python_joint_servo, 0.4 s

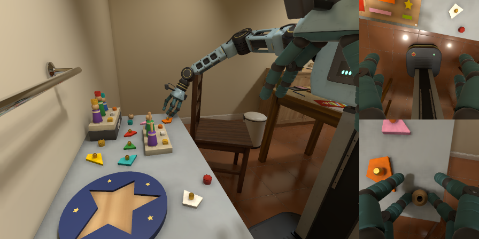R joints 59 97 -96 76 130 -31 44, 392 -652 29, 50 0 -87, 0 -100 0, 43, tips 19 -29 131, 19 30 132, -19 21 133, -19 -19 133. L joints 107 27 -86 98 -73 99 -17, 432 58 296, 0 0 -100, 0 -100 0, 112, tips 19 66 131, 19 -66 131, -19 -66 131, -19 66 131. Torso joints 624. Base. Camera 700 203 368, -37 -84 -39, -92 39 2
right.servo_j([1.033, 1.701, -1.668, 1.320, 2.270, -0.549, 0.775])
right.gripper.move(0.043)
right.move_thumb(0.019, -0.029, 0.131)
right.move_index(0.019, 0.030, 0.132)
right.move_middle(-0.019, 0.021, 0.133)
right.move_ring(-0.019, -0.019, 0.133)
left.servo_j([1.872, 0.474, -1.504, 1.706, -1.274, 1.733, -0.305])
left.gripper.move(0.112)
left.move_thumb(0.019, 0.066, 0.131)
left.move_index(0.019, -0.066, 0.131)
left.move_middle(-0.019, -0.066, 0.131)
left.move_ring(-0.019, 0.066, 0.131)
torso.move(0.624)
base.move(0.000, 0.000, 0.000)

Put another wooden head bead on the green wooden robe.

right.servo_j([1.071, 1.815, -1.474, 1.501, 1.981, -0.709, 1.076])
right.move_index(0.019, 0.030, 0.131)
right.move_middle(-0.019, 0.015, 0.132)
right.move_ring(-0.019, -0.014, 0.132)
